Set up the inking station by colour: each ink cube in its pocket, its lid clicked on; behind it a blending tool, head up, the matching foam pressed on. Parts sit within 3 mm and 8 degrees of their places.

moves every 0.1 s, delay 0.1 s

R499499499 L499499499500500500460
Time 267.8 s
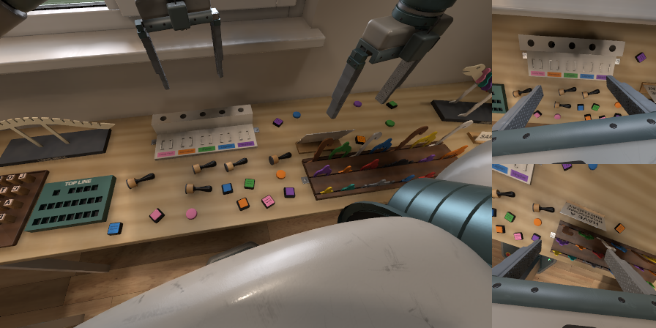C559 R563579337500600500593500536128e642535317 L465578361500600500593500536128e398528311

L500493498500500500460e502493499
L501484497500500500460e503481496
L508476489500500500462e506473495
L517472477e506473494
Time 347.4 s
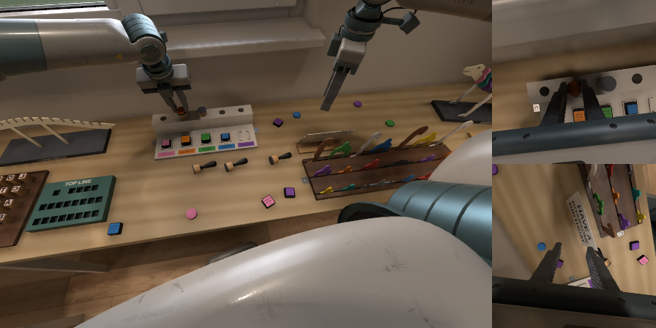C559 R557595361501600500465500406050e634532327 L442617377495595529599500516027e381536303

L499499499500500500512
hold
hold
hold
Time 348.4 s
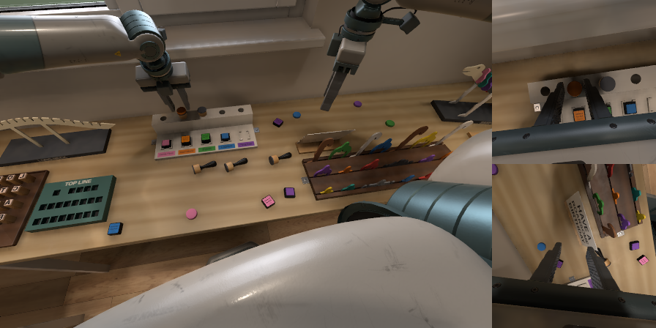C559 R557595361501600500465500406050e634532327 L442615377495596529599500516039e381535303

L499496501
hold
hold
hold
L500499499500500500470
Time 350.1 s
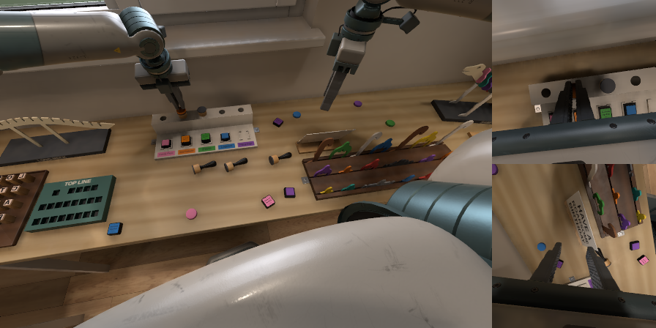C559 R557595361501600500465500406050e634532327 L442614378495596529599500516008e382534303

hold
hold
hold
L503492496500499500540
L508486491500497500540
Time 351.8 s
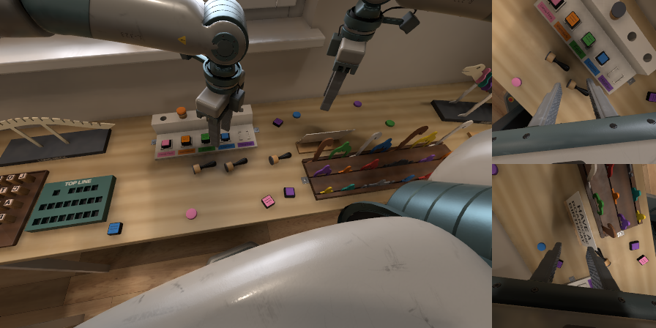C559 R557595361501600500465500406050e634532327 L483604333486599506534499594050e409519313

L550531447499460493500
L548537449500460493500
L545543452500460493500
L543545455501461493500
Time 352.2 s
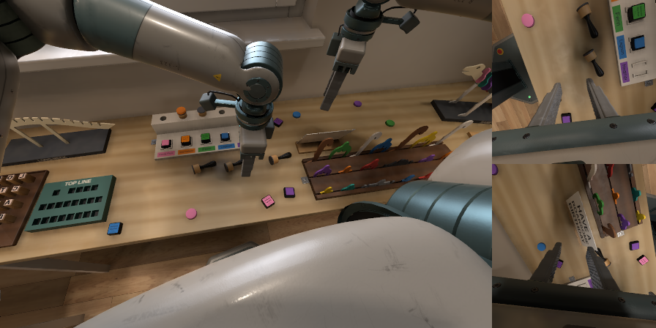C559 R557595361501600500465500406050e634532327 L500615316492600500489499599050e423521317

L537543461501464494500
L531537468502470495500
L522527477501480496500
L514518485
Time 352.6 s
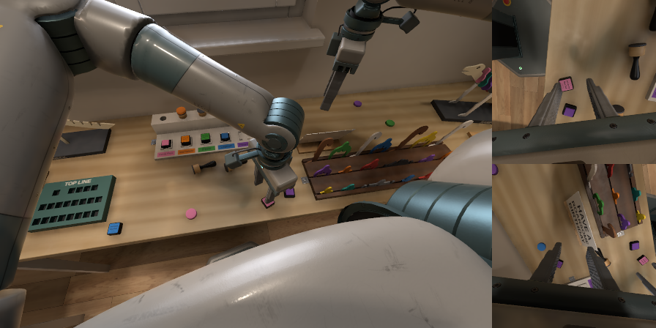C559 R557595361501600500465500406050e634532327 L513629304498600500451499587050e436529321

L507509491
hold
hold
L500500499500500500500
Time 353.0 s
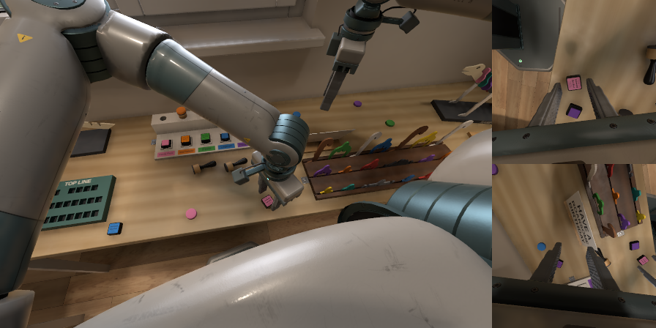C559 R557595361501600500465500406050e634532327 L515632301500600500446500584050e440533322

hold
hold
L500505500
L500511500
L500515500
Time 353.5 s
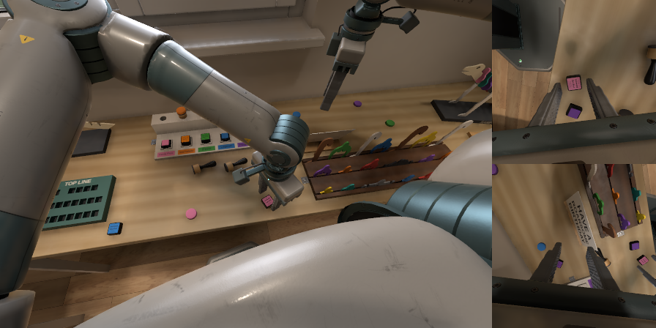C559 R557595361501600500465500406050e634532327 L516633301500600500446500584050e440533322

L500514499
L500510499
L500506499
L499503499
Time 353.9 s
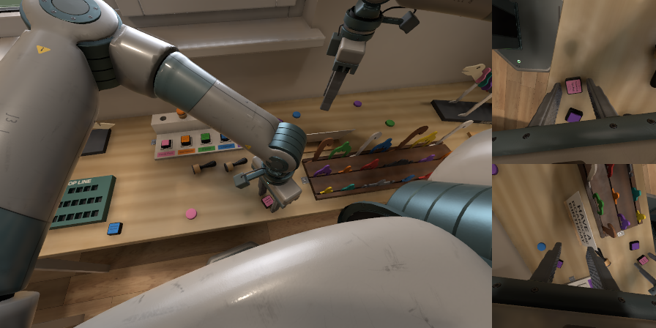C559 R557595361501600500465500406050e634532327 L516638301500600500446500584050e441537322

hold
hold
hold
L500499499500500500473
hold
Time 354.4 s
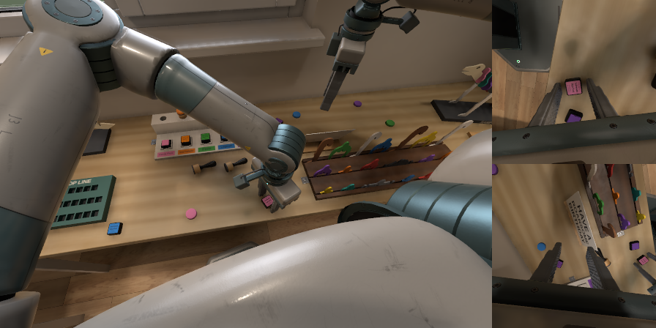C559 R557595361501600500465500406050e634532327 L516639301500600500446500584050e441537322

hold
hold
L499498499
L498491500
L494482502500501500490
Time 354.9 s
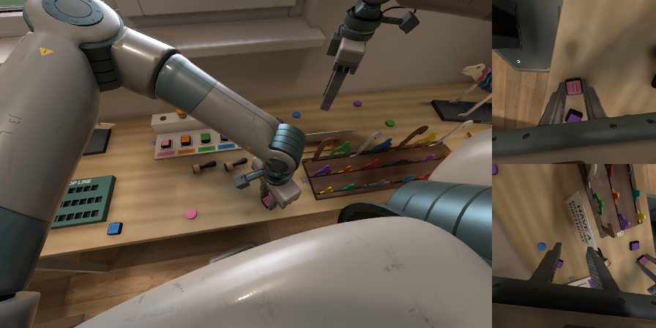C559 R557595361501600500465500406050e634532327 L516639301500600500446500584031e441537322

L481475510500503500500e477480496
L466472519500505500500
L450473528500507500500
L440477534500508500500
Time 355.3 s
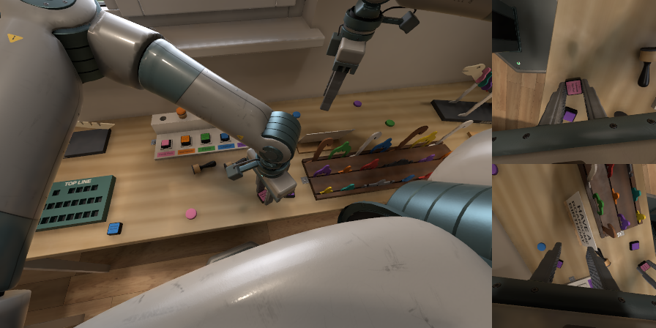C559 R556595361500600500465500406050e634532327 L511632304500600500448500586031e434532321

L434482537500509500500
L432486539500509500500
L431490539500509500500e434496477
L430493540501509501500
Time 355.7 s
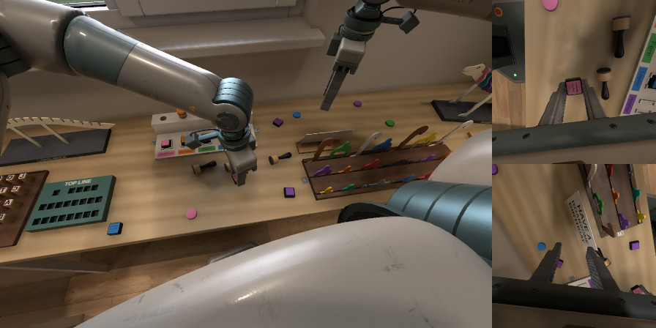C559 R557595361500600500465500406050e634532327 L490625316501600500457501590031e411528316

L430497540501509501500
L431500540501509501500
L431503539500509500500
L431504540500509500500
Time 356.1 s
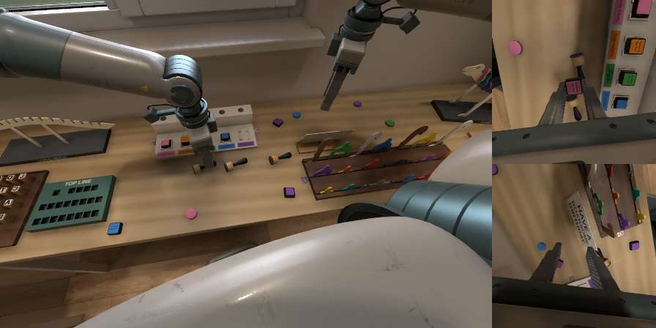C559 R557595361500600500465500406050e634532327 L467624330500600500467500594031e390528307

L430506539501509500500e463511477
L432508539501509501500
L439509535501509501500
L449508529501507501500
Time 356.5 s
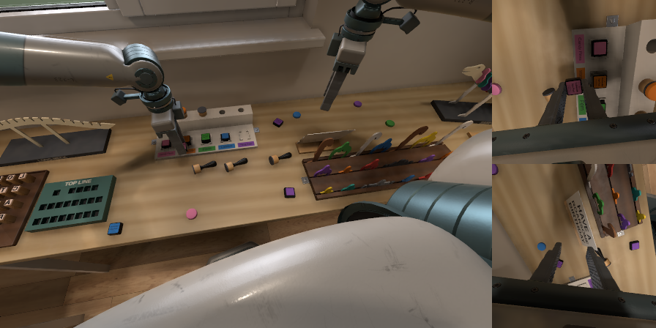C559 R557595361501600500465500406050e634532327 L444626343501600499477501597031e376532298

L463506521501505500500
L475504513
L486501507
hold
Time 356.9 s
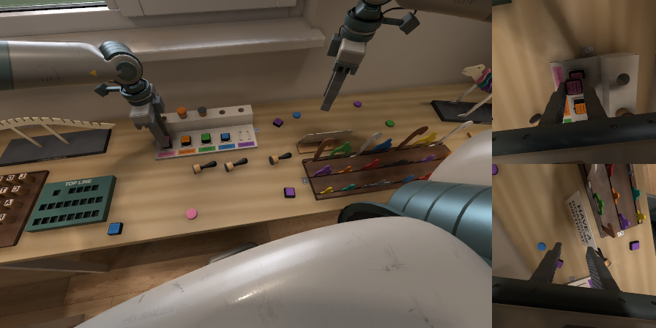C559 R557595361501600500465500406050e635532327 L430629352501600500484500599031e371536295

L498499500
hold
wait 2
L500503499
L500507500
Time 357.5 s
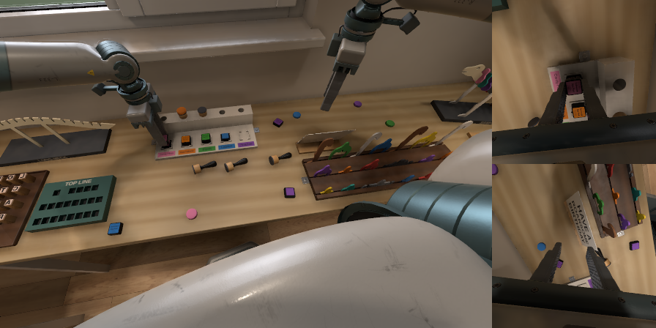C559 R557595361501600500465500406050e635532327 L428629353501600500484500599031e371536295

L500510500
L500509500
L500508499
L500507499
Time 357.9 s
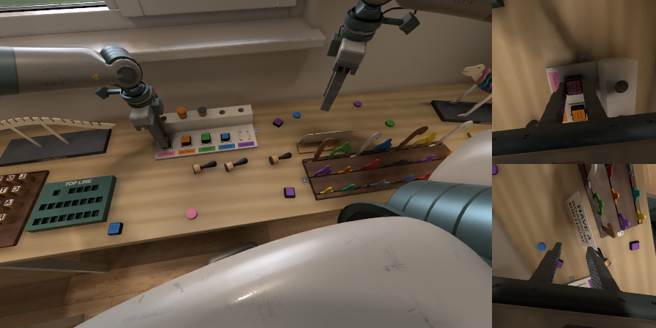C559 R557595361501600500465500406050e635532327 L428632353501600500484500599031e371538295

L499509499
L499511499
L499513499
L499516499
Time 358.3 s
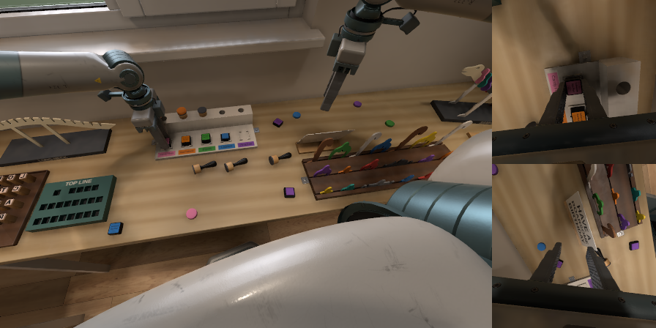C559 R557595361500600500465500406050e634532328 L428634354501600500484500599031e371539296

L499513499
L499508499
L499504499
L499501499
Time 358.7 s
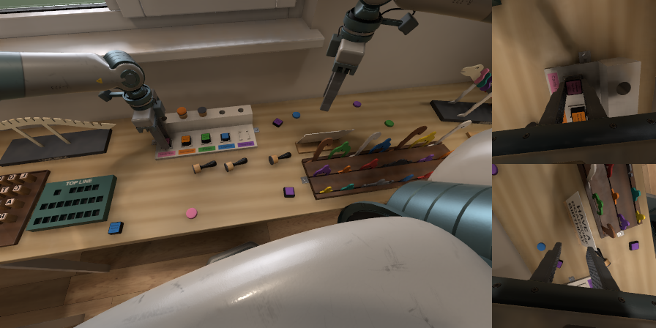C559 R557595362500600500465500406050e634532328 L428634354500600500484500599031e371540297

hold
L500500499
hold
hold
L500500499500500500519
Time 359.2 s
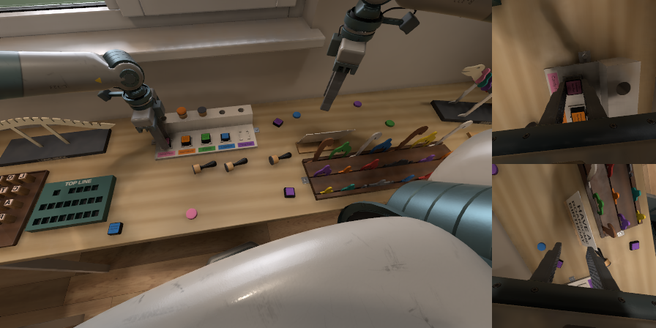C559 R557595361501600500465500406050e634532327 L428634353500600500484500599031e371539296

hold
hold
hold
L499498498e501496500
L500491498
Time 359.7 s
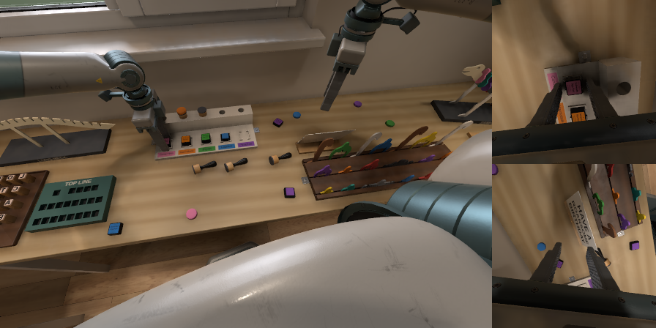C559 R557595361501600500465500406050e635532327 L428634353500600500484500599050e371539296

L502484497501499498500
L512477489502497491500
L523476479503493483500
L536480468505491475500
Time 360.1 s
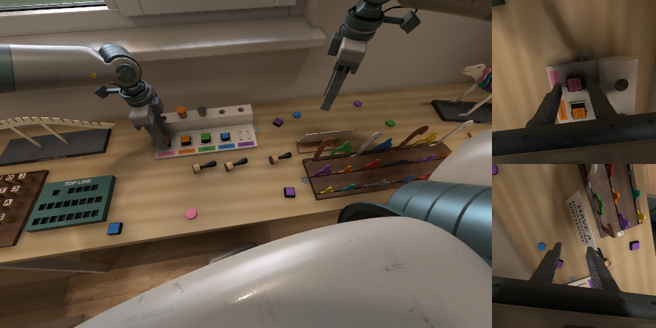C559 R557595361500600500465500406050e634532327 L429630352503600501483500599050e370536294

L545486461507489470500
L550494457509488467500
L550499457510488467500e461537453
L545503461510489470500
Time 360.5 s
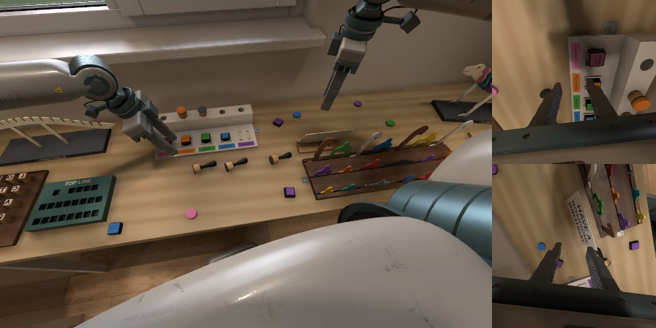C559 R557595361500600500465500406050e635532327 L443625341532594511471499596050e358542281

L538505467508491475500
L528506475505494483500
L518505483
L510503490
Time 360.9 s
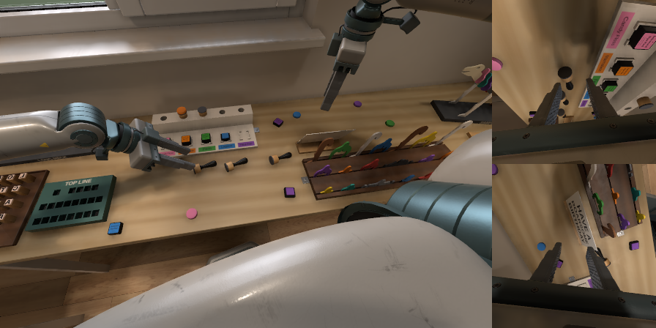C559 R557595361500600500465500406050e635532327 L456627330556579525460500592050e349554269

hold
hold
hold
hold
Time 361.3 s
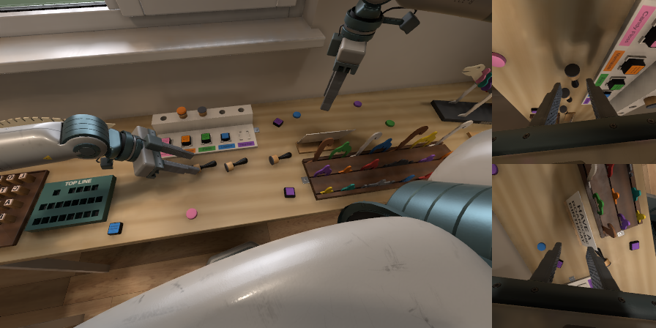C559 R557595361501600500465500406050e635532327 L459627328558577525459501591050e349556268

hold
L499507499501500500500
L499515499
L499521499
L499520499
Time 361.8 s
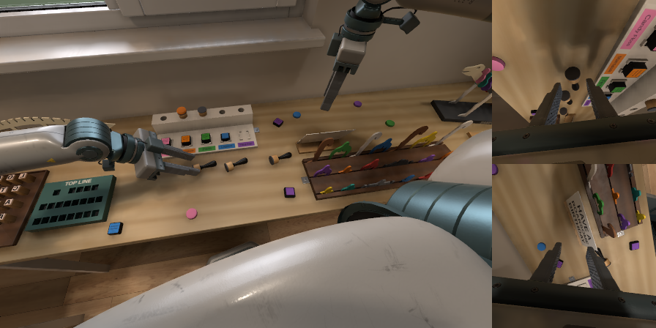C559 R557595361501600500465500406050e635532327 L459630328558577526459500591050e349558268

L500515499
L500511499
L500506499
hold
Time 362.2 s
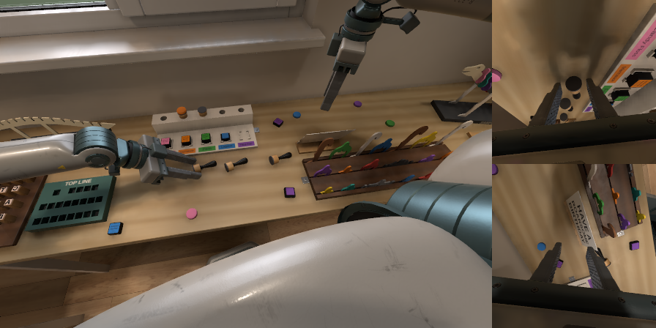C559 R557595361501600500465500406050e635532327 L459636328558577526459500591050e349562268

L500501499
L500500499
hold
hold
L500499499500501500476
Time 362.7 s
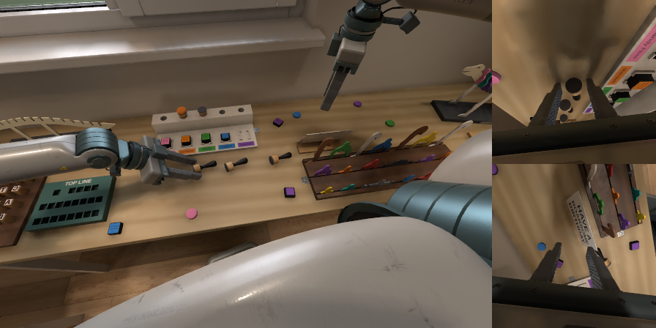C559 R557595361501600500465500406050e635532327 L459636328558577526459500591050e349563268

hold
hold
hold
L499498499e500496501
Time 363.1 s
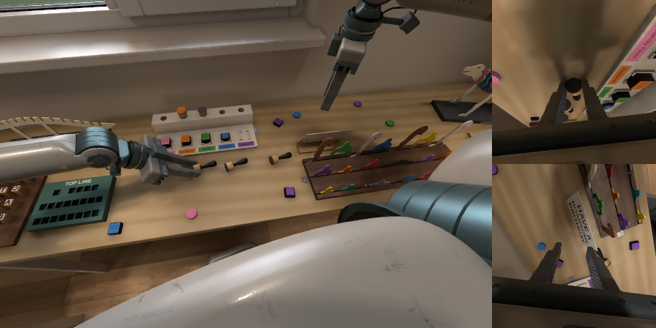C559 R557595361501600500465500406050e635532327 L459636328558577525460500592031e349563269

L499491499500501501493e500488503
L498482500499503503504
L496474502496509510500
L492470504494516518500
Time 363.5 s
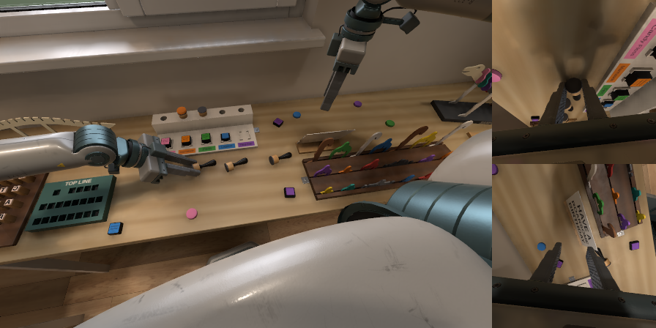C559 R557595361501600500465500406050e635532327 L459634328558578525461500592031e349560269

L487465508493522525500
L484461510494526530500
L480458514496528533500
L478458517498529534500
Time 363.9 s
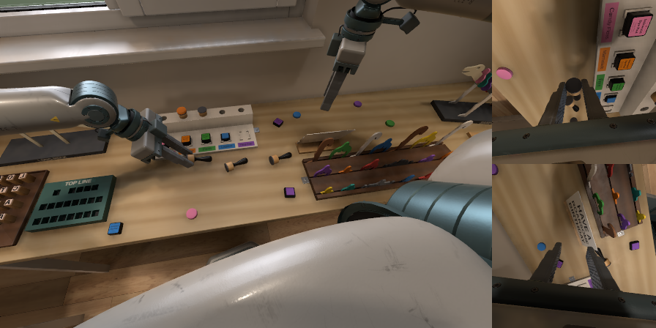C559 R557595361501600500465500406050e635532327 L455624331541591508482499598031e358542281

L475461524501530535500
L472465529504530534500e556448532
L469471536507529534500
L467476541510529533500
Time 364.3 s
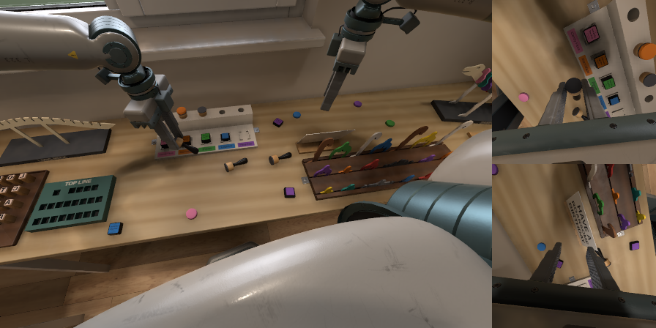C559 R557595361501600500465500406050e634532327 L447611338504600500517500599031e374523294

L467483546514529532500
L468488549517529531500
L469493551519529529500
L470494551521529527500
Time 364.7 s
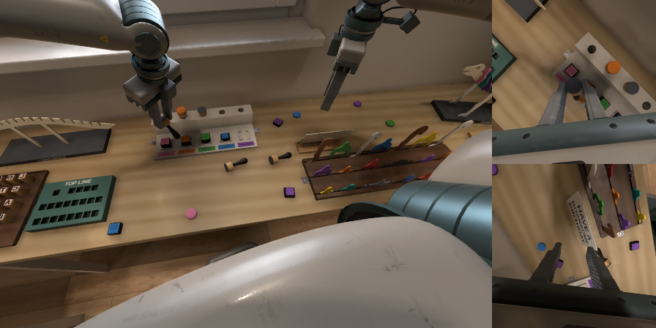C559 R557595361501600500465500406050e634532327 L436604353470594517549500587031e388512300

L475497546520527523500e509497504
L480498538519523518500e504501503
L486501528513515512500
L490504519508508506500
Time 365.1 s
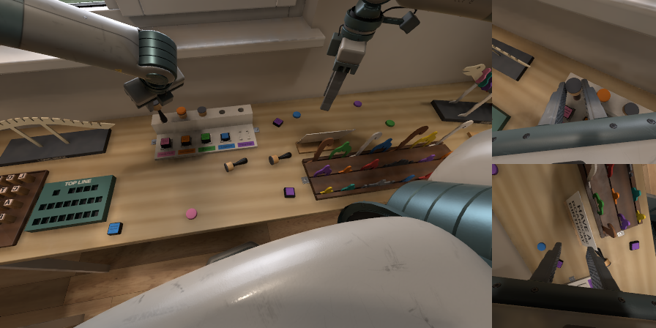C559 R557595361501600500465500406050e634532327 L427603368455576548573500568031e392510301

L494505510
L496503504
hold
hold
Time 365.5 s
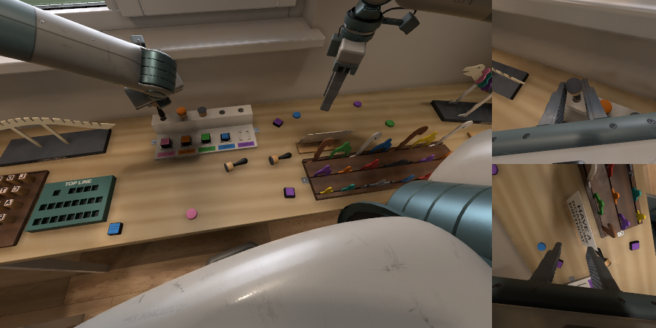C559 R557595361501600500465500406050e634532327 L425605374455570556578500563031e391512302

hold
L500499499
L500501499
L500504498
L499508498
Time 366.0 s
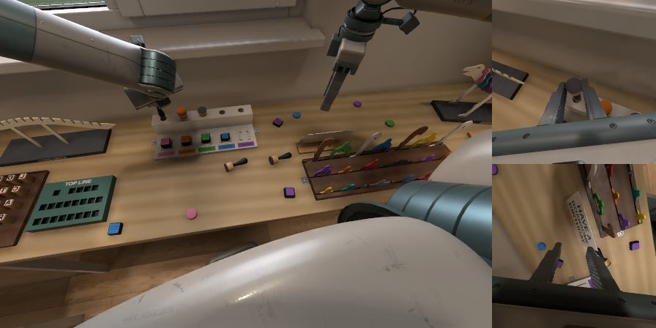C559 R557595361501600500465500406050e634532327 L425605374455570556578500563031e391512302

L499511498
L499515499
L499520499
L499524499
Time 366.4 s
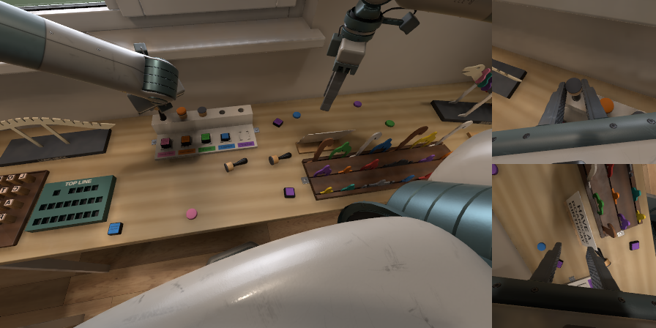C559 R557595361501600500465500406050e634532327 L424609374455570556578500563031e391515303

L500527499
L500524499
L500519499
L500513498
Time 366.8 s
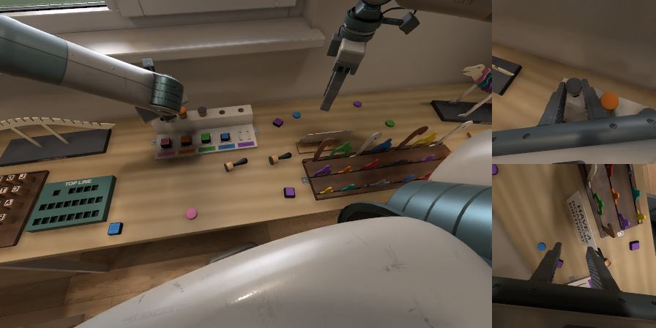C559 R557595361501600500465500406050e634532327 L424618374455570556578500563031e392521306

L500508498
L500504498
L500501499
hold
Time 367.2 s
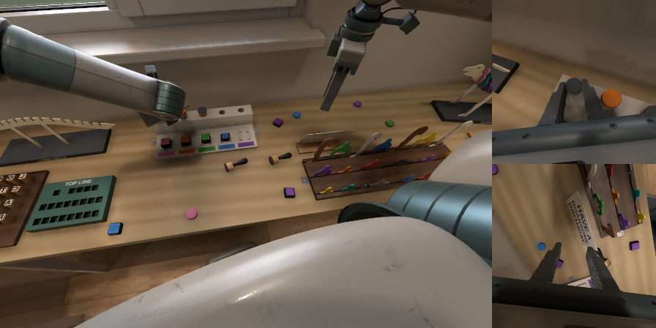C559 R557595361501600500465500406050e634532327 L424621374455570556578500563031e392524307

hold
R502491500 L499500499500500500519
R507483501 L500498498
R522477505500500499500 L502491495500500499500
R539477508499500497500 L503481489499501498500
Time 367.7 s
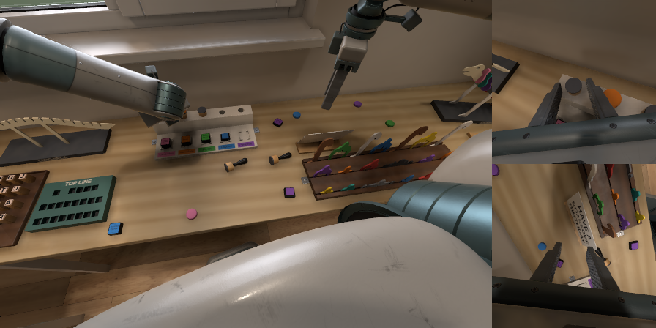C559 R558593361500600500465500406050e635532327 L424621374455570555578500563050e392524307

R556480512498500495500 L498468479496500496500e486472482
R566483514498500494500 L490459468493500494500e475462470
R571487516498500494500 L479452458489500491500
R573490516498500494500 L470450450487500490500
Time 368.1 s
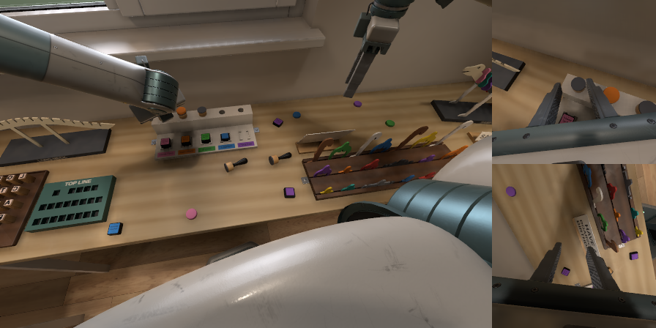C559 R573586366504600499465500406050e640535320 L424613368458573553578500563050e388516302

R574494517498500493500 L463451444486500489500
R574500517498500493500 L459457439486500489500
R572512516498500493500 L457466436485500488500
R569525515498500493500 L454476433485500488500e447495421
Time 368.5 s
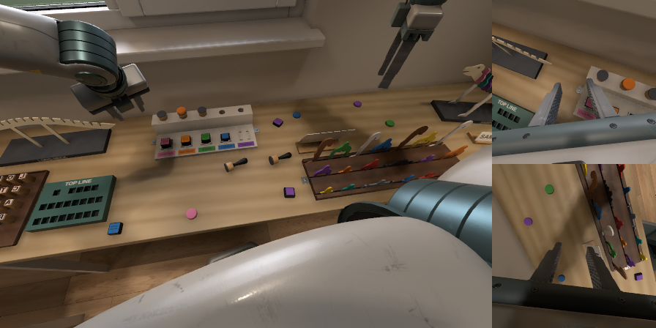C559 R598584372510599496465500406050e645541314 L414597351467585542578500562050e371504281

R563539514498500493500 L452486430485500488500
R556549513498500492500 L451494429485500489500
R549556511499500492500 L450502428485499489500
R544560510499500493500 L450506428485499489500e462531423
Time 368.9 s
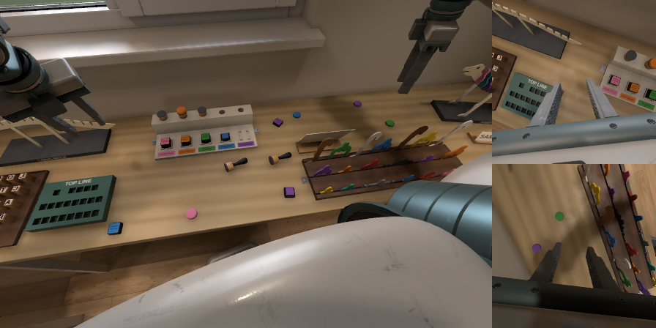C559 R619595377516598493464499407050e648546309 L398590329480594527578499562050e353504253

R540564508499500493500 L450509427484499489500e468535424
R537564508499500494500 L452510428485500489500e474539427
R533558507499500494500 L457511435486500490500e479545438
R527549506499500495500 L463510445488500492500e485541450
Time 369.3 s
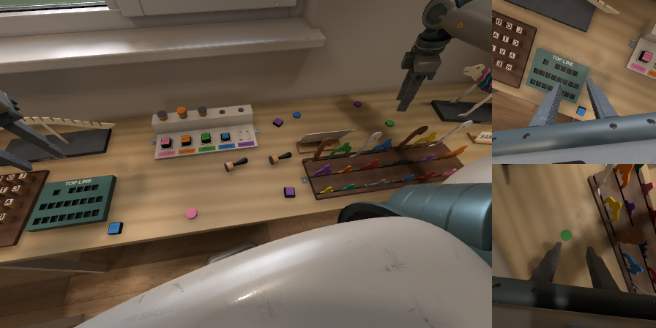C559 R634616381523597490464499407050e649550308 L382592305492599511578499563050e341516227

R520536504 L472508460492500495500
R513525503 L481506473495500497500
L489503485
R503505500
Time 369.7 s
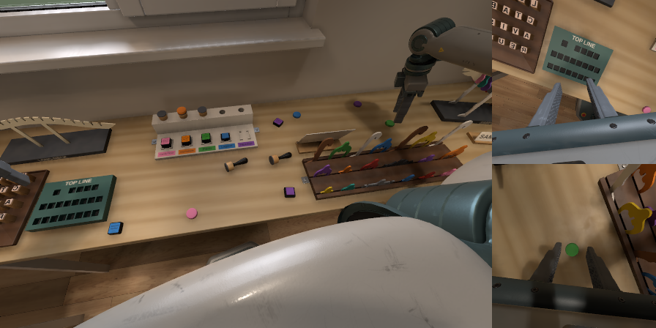C559 R641630383528595489464500407050e649551310 L373595291500600501578499562050e338528212

hold
hold
hold
hold
